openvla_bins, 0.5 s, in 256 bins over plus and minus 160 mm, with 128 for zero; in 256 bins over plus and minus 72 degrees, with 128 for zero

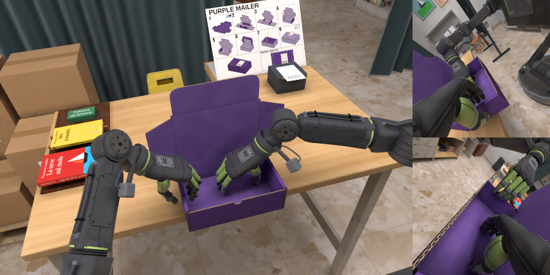R 93 137 830, 2 69 72, -97 20 -17, 72, tips 12 3 124, 22 90 125, 4 89 125, -13 89 122, -28 91 109. L -58 146 732, 15 74 66, -96 27 -8, 26, tips 15 -27 124, 21 -68 125, 4 -67 124, -12 -67 121, -27 -69 109. Base. Camera 1461, -6 -76 -64

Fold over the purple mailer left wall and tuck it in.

128 128 128 128 128 128 183 128 128 128 128 128 128 128 128 128 128 128 128 128 128 128 111 113 139 129 130 125 73 128 128 128 128 128 128 128 127 128 128 127 128 128 128 128 128 128 128
